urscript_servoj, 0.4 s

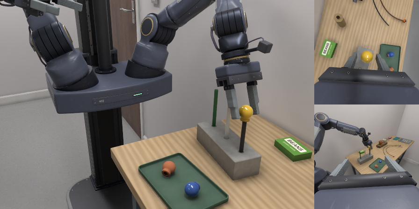R joints 7 -39 -13 135 52 60 81, 291 -175 409, 64 73 -26, 76 -65 6, 110. L joints 14 46 35 81 117 -50 48, 641 168 176, 43 -3 -90, 10 -99 8, 57. Torso joints 524. Camera 1176 -316 521, -83 38 -42, 42 91 -2
servoj([0.1262, -0.6729, -0.2268, 2.3533, 0.9038, 1.0501, 1.4124]) # right
rq_move(0) # right
servoj([0.2448, 0.7999, 0.6052, 1.4155, 2.0440, -0.8700, 0.8448]) # left
rq_move(123) # left
set_torso([0.524])

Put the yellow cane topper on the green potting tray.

servoj([0.2445, 0.8017, 0.6048, 1.4147, 2.0440, -0.8705, 0.8448]) # left
rq_move(255) # left
